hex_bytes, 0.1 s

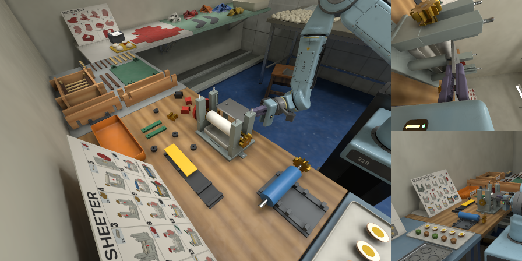R 183 420 507, -95 0 -31, -1 -100 0, 5. Base. Camera 539, -4 70 71, 100 6 0

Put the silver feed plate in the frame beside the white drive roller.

80780580B800800800FFF800800800
